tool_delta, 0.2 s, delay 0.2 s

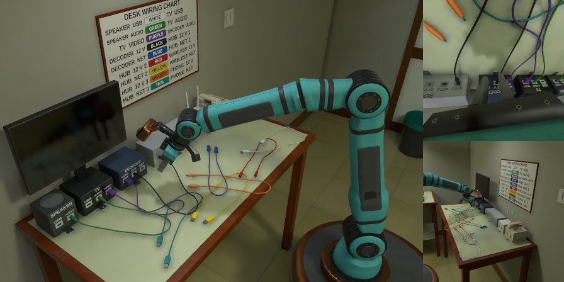R -179 810 1094, -47 87 13, -26 -1 -96, 22. Base. Camera 915, 0 54 84, 100 0 0

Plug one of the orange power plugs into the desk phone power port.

R573415479492512482500 B500500500
